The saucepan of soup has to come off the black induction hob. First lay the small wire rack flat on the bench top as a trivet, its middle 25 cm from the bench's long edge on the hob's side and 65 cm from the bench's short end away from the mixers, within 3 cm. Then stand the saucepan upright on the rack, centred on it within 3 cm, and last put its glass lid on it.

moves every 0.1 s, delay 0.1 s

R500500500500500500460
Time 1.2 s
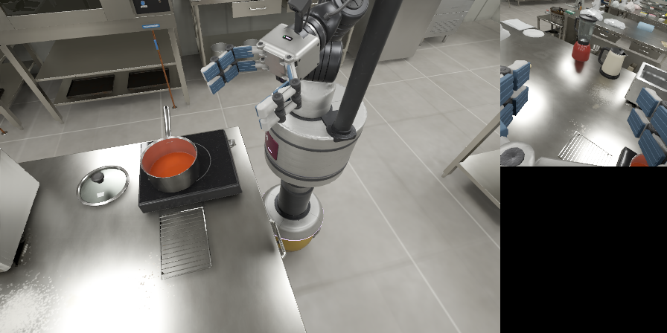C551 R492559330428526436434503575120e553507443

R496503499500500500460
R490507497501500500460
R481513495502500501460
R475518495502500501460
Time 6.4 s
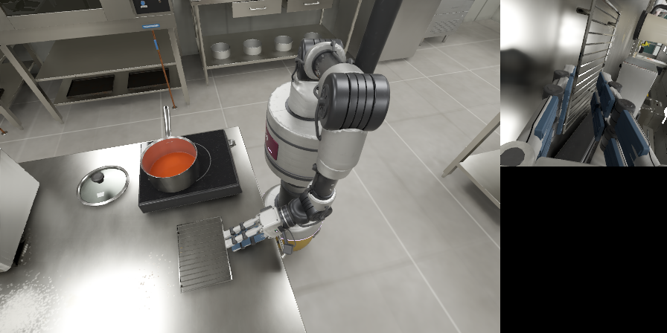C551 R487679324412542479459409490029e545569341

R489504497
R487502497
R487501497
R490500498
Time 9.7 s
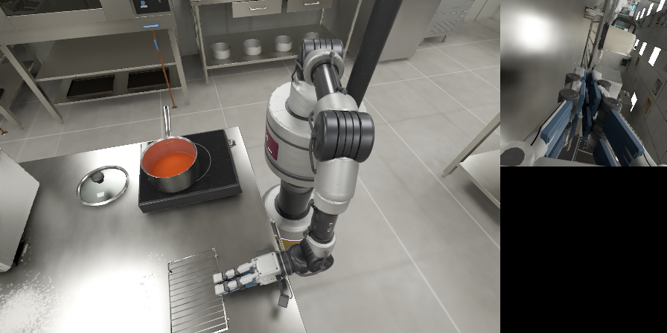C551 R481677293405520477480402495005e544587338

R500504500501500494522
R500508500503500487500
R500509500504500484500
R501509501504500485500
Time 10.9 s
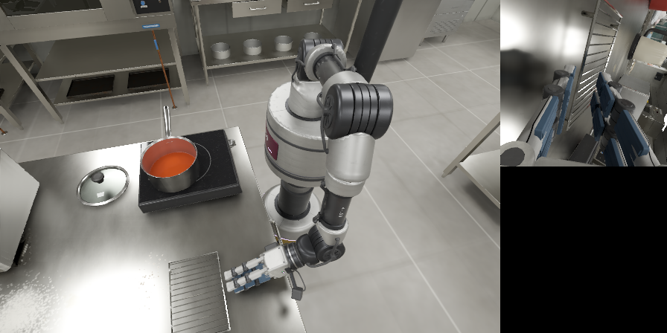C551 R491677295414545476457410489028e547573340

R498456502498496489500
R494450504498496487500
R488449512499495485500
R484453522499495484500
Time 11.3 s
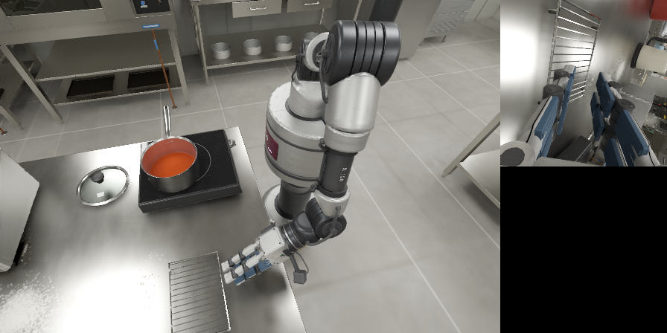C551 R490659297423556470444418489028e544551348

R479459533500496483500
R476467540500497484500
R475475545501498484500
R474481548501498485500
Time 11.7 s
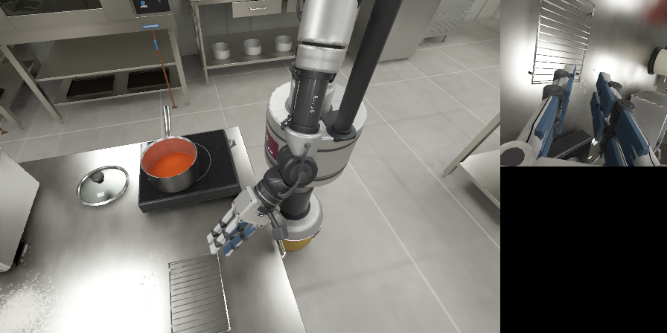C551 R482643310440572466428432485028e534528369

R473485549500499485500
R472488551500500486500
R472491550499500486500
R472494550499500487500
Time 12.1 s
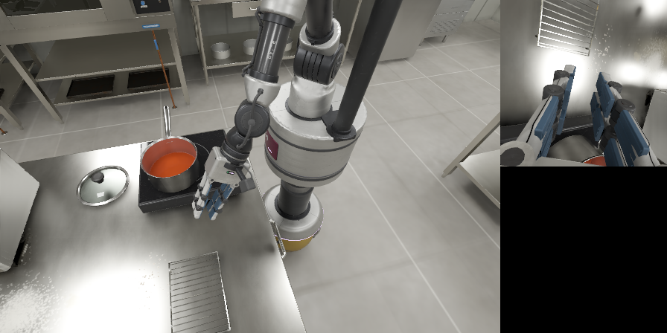C551 R471637330457583465416449483028e526517389

R471496551499500488500
R472498551498500488500
R472499550497500489500
R471500551496500489500
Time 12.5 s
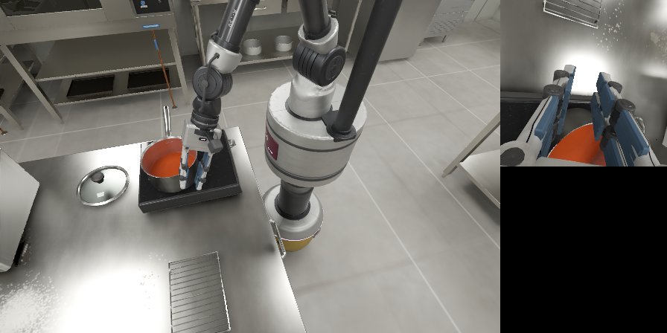C551 R459635351473588462408464484028e520514403

R472500551496499489500
R472499551495499490500
R473499551494499490500
R474499551493499490500
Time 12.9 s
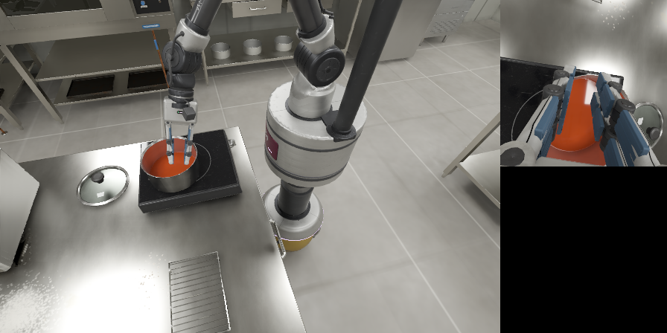C551 R447634371486588455404477485028e510516413

R475498551493498491500
R476498551492497492500
R476498551492497493500
R477499550491497493500
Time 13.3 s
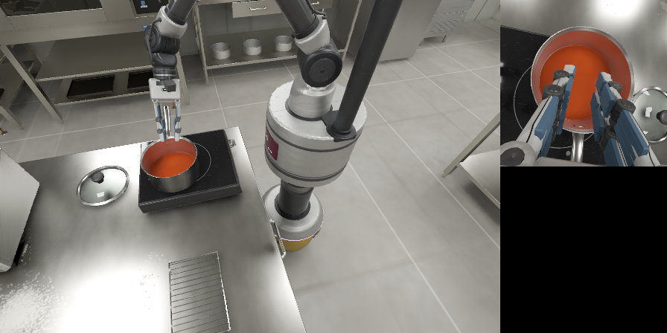C551 R437633392500584445402488483028e498522425

R479500546492497494500
R482503541493497494500
R485506533495497495500
R488509526496497496500
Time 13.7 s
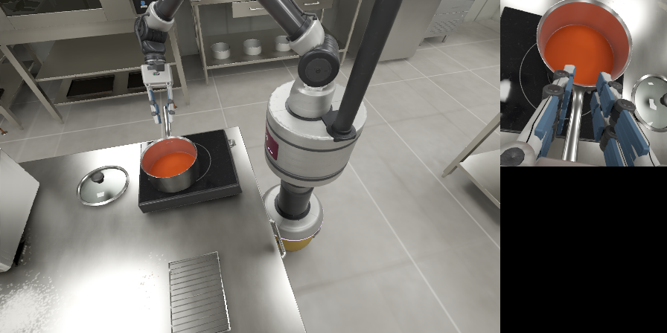C551 R428633411510577437402495479028e487532437

R492511517497497496500
R496511510497498496500
R498508503
hold
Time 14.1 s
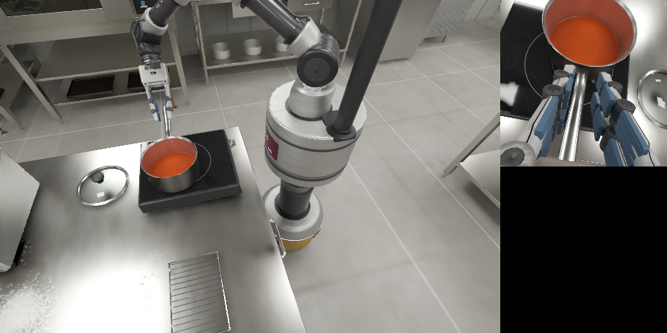C551 R426637418517573434403500476028e480542443

R500500499
hold
hold
R501505498500500500524
R502511496499500500500
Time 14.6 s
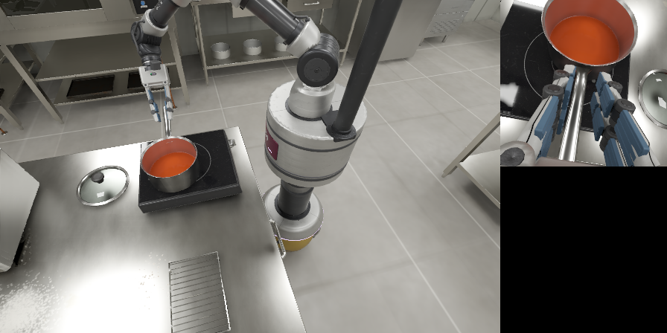C551 R425638417516573434403500476028e479543444

R502517495497500499500
R501519495496500499500
R501520495495500499500
R502520495495500499500
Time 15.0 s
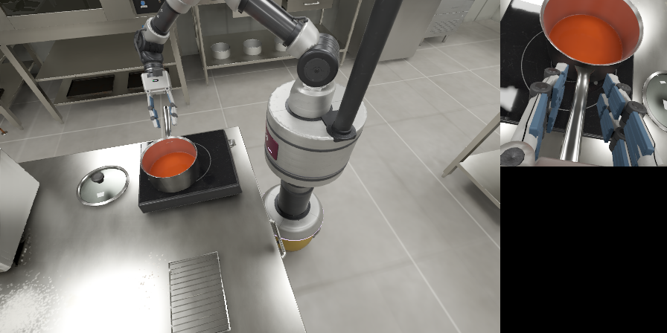C551 R426643416517571431403500476050e477547444

R502518495496500499500
R501516496497500499500
R501513497
R501510498
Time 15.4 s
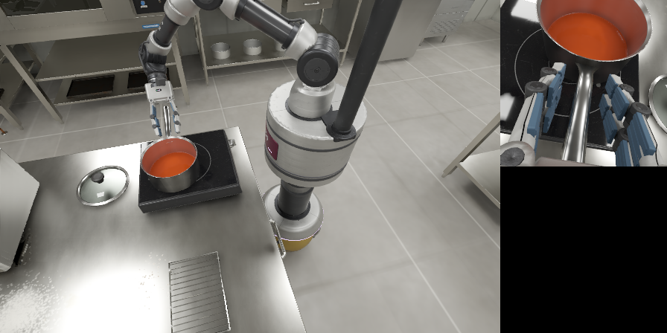C551 R427651414518566427403500476052e473553445

hold
R500502499
hold
hold
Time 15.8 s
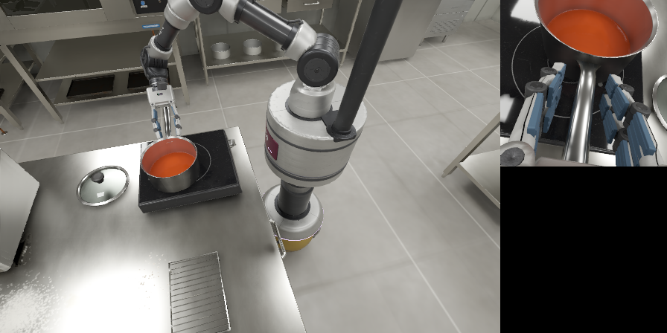C551 R427654413518566427403500476052e473555445

hold
R500500501500500500460
R500500500500500500460
R500500500500500500460
R500500500500500500460
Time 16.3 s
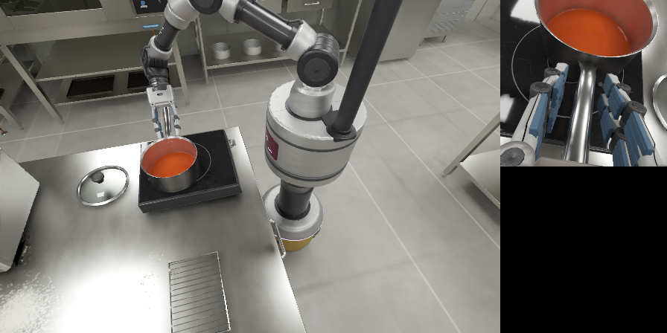C551 R427654413518566427403500476042e473555445

R500500500500500500462
hold
hold
hold
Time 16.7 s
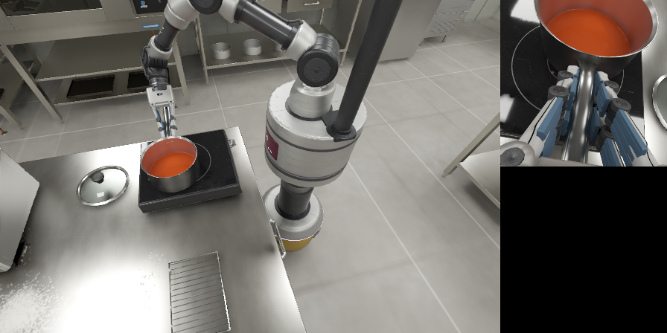C551 R427654413518566427403500476020e473555445

R500498500499500500500
R500493500497500500500
R500489499494500499500
R501487498493500498500
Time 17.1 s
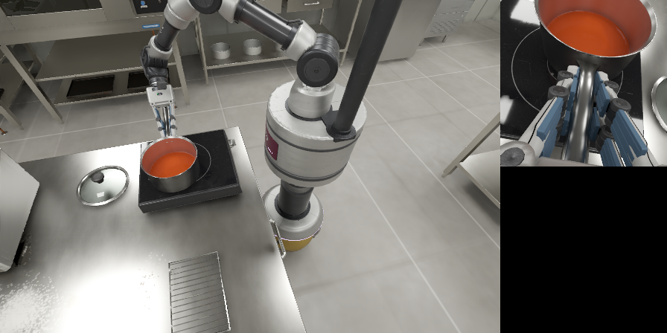C551 R427653413518564426403500476020e473555446

R502488494493500498500
R505484485
R508486477
R510490472
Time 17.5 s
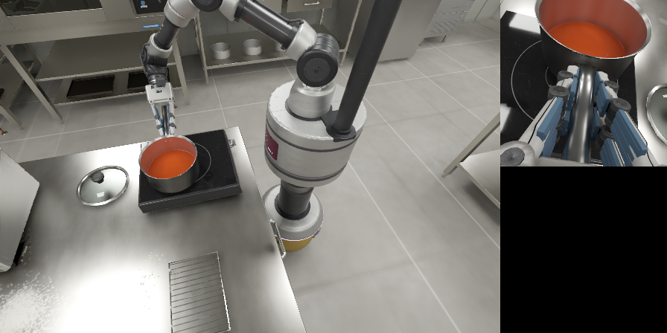C551 R428648409519561423403500476020e473553445

R509494469
R510496466
R512497464
R513498461
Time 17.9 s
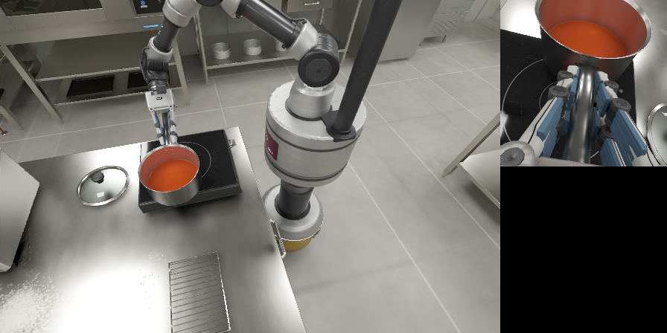C551 R432647396519561423403500476020e475548438

R513497458
R514498455
R515498453
R516499451
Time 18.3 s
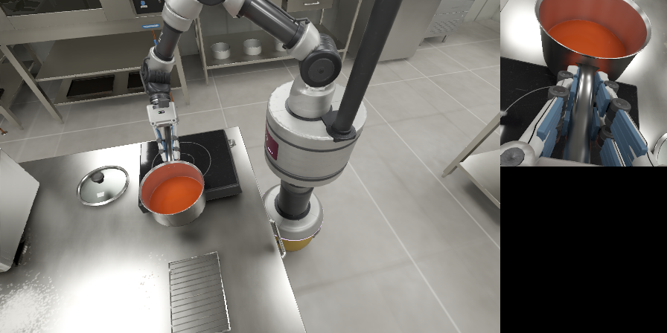C551 R438647378519561423403500476020e477544428

R516499448
R516500448
R516501449
R516502450
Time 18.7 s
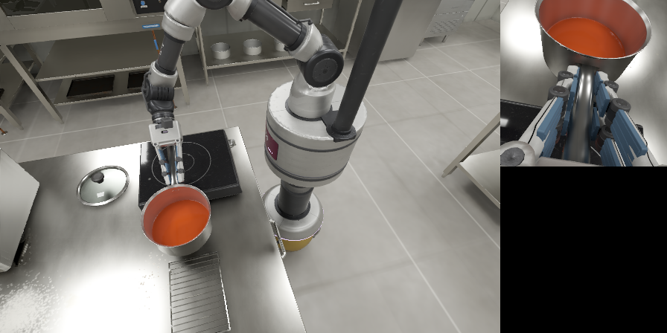C551 R445648357519561423403500476020e479542416

R515503452
R513505456
R512507462
R510508466
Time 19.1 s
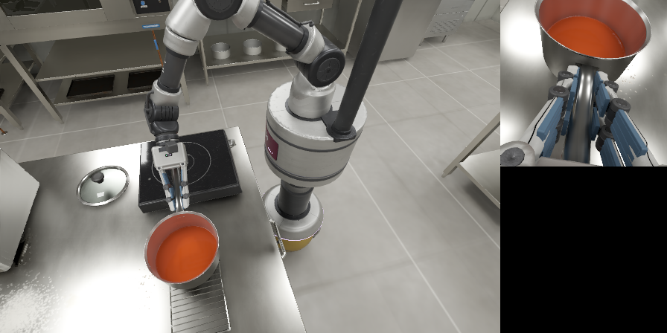C551 R451651338519561423403500476020e481543403

R509509470
R507509474
R506510478
R505510483
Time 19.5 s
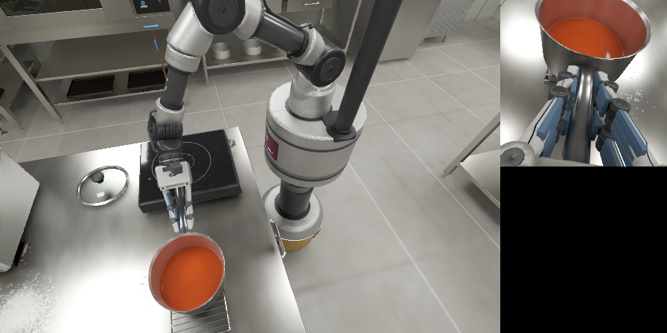C551 R455655325519561423403500476020e482546394

R504510488
R502508492
R501506496
hold
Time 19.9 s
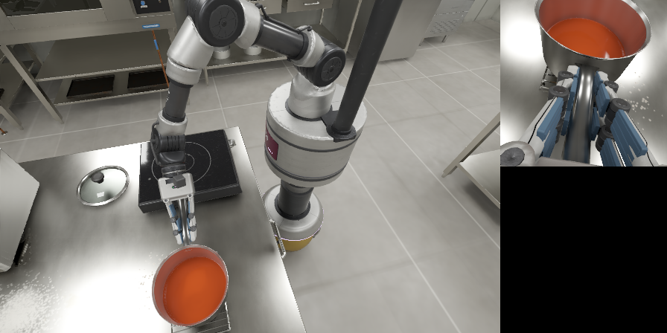C551 R456660320519561423403500476020e481551390

hold
R500497501495500499500
R499497501494500499500
R500498501
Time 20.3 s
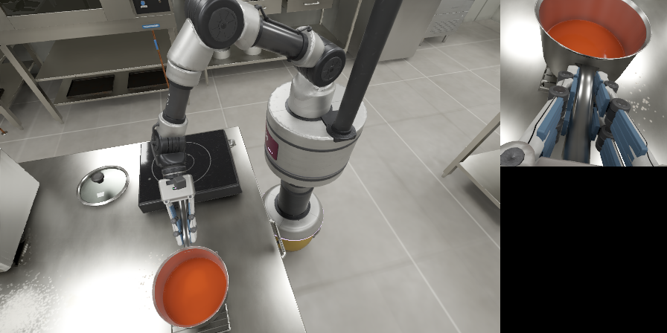C551 R456661320519560422403500476020e481551389

R500497501495500499500
hold
hold
hold
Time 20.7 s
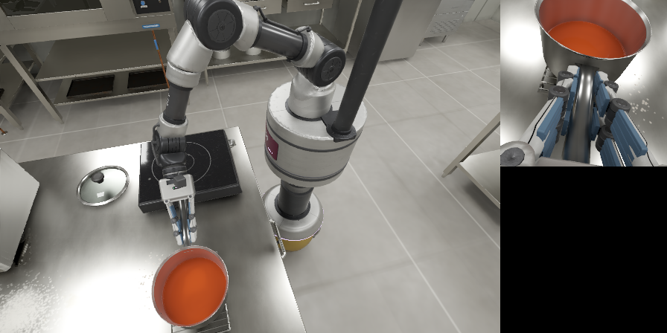C551 R456661320519558421403500476020e480552390

hold
hold
hold
R500497500496500499500
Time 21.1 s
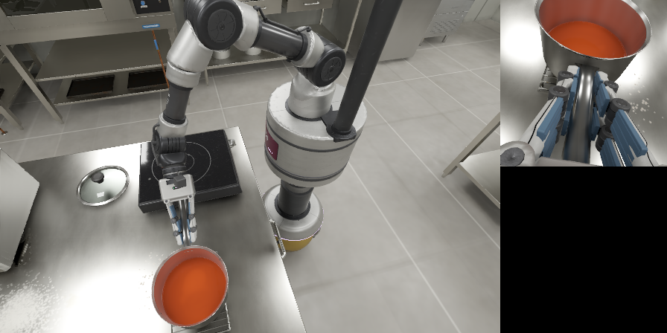C551 R456661320519559421403500476020e480552390

hold
hold
hold
R500499501
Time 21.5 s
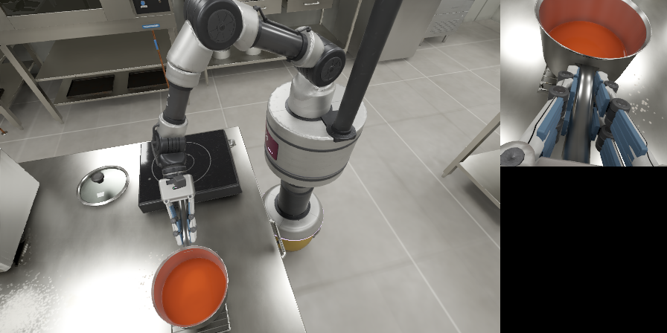C551 R456661320519558421403500476020e480552390

R500501501
R500503501497500499500
R500503501
R501503501498500499500
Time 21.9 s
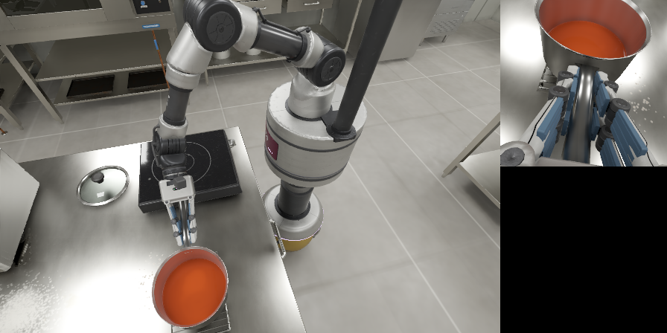C551 R456662320519559421403500476020e480553390

R501503501
R500504501498500500500
R500505501
R500505500
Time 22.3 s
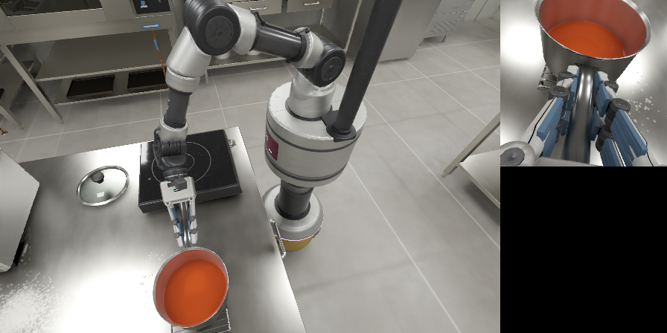C551 R456664320520558421403500476020e479555389

R501506500501500501500
R500498501497500499500
hold
hold
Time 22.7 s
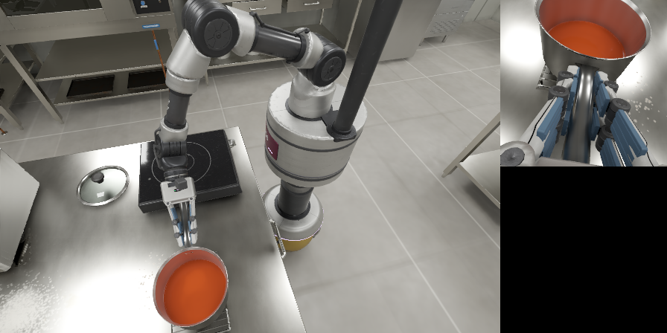C551 R456665321520556420403500476020e478556390

hold
hold
R500498500
R500500499501500500540
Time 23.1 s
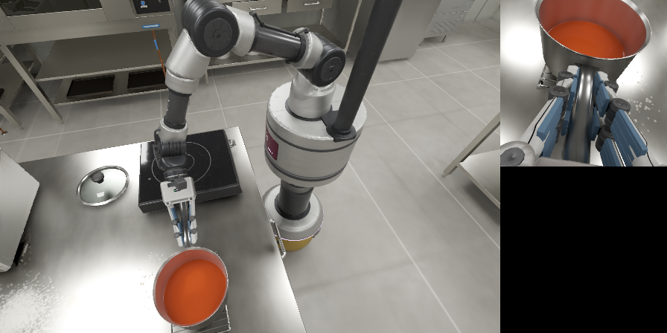C551 R456664321520556420403500476020e478556390

R501500499501500500540
R501501500500500500540
R500501501499500500538
hold
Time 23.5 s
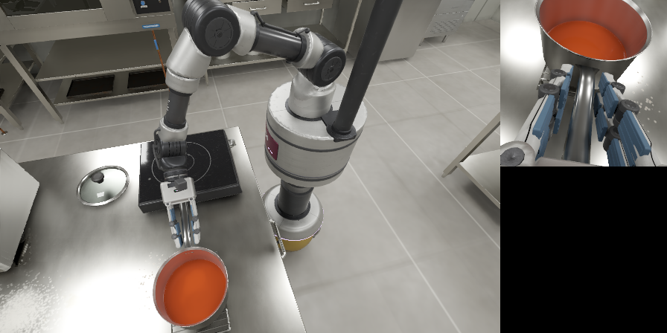C551 R456664320520557421403500476039e479556389

R500500501500500500500
hold
hold
R500498500
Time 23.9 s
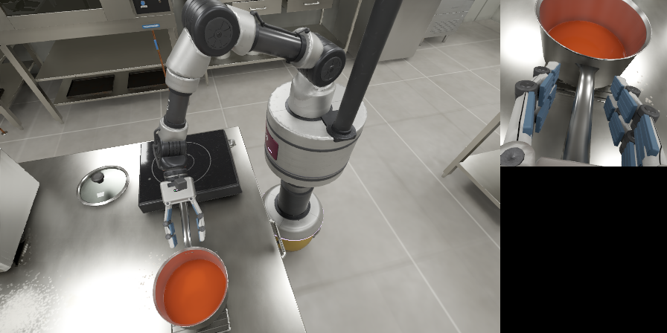C551 R456664321520557420403500476065e478556389

R500491501501501500500
R499481502
R497471504501502499500
R491468509502504498500
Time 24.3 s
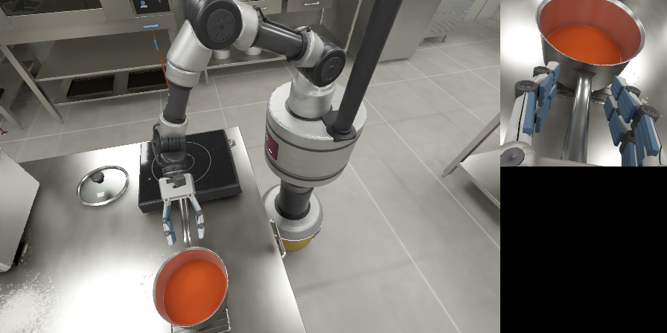C551 R456659321519558421403500477065e480552390

R481468518503507497500
R471473526504509498500
R463482533506512497500
R460491536507514497500
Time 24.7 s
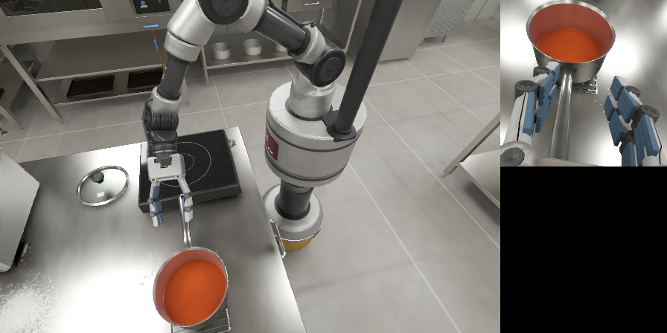C551 R447647329512561422401504488065e484543397

R457497538508516497500
R457499538508516498500
R456500538508516498500
R457501538507516498500
